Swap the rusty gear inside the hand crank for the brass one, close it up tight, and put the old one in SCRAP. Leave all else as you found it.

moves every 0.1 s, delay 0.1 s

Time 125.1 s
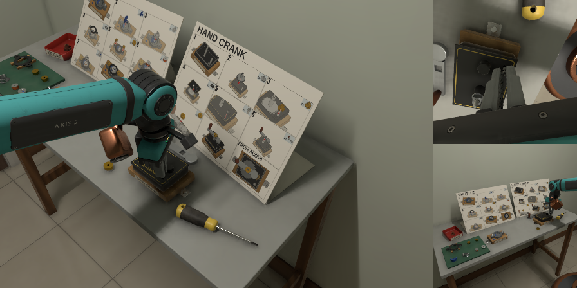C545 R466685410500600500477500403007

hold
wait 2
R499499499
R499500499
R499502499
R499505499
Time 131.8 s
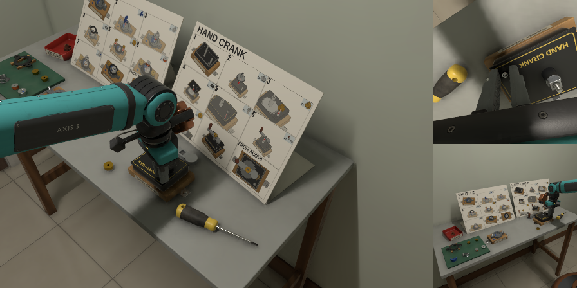C545 R465689410500600500436501577014

R500499500500425501500
R500499500500425500500
R500499500500425500500
R499499499500425500500
R499499499500425501500
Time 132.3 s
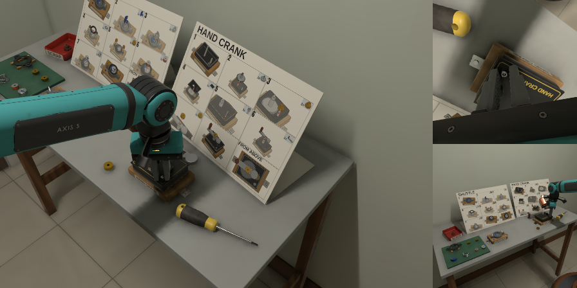C545 R465689410500600500401500487014

R499499499500425501500
R499499499500425501500
R500499499500425500500
R500499499500425500500
R500499500500425500500
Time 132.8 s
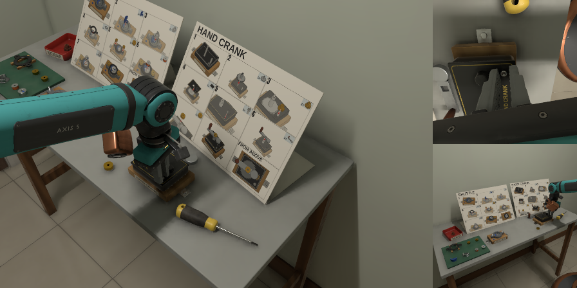C545 R465689410500600500458500409014

R499499500499428500500
R499499500499447500500
R499498499500469500500
hold
R499499499500495500486
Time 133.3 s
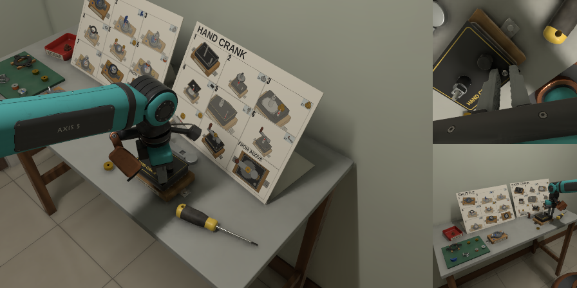C545 R465689410500600500531500405014

hold
hold
hold
R500499499500504500500
R500499499500523500500
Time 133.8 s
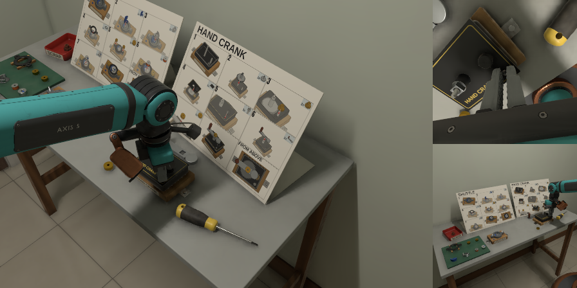C545 R465688410500600500533500406007

R500499499500544500500
R500499499500562500500
R500499499500570500500
R500499499500574499500
R500499499500575499500
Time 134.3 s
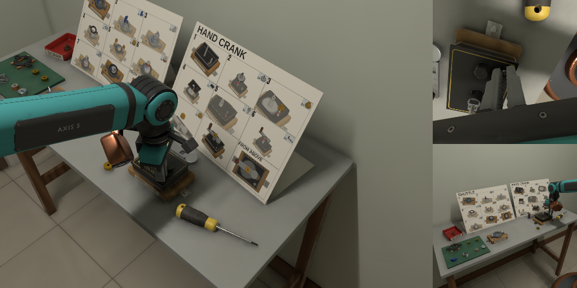C545 R465688410500600500470500404007

R499499498500575499500
R499499498500575500500
R499499498500576500500
R499499498500576500500
R499499498500576500500
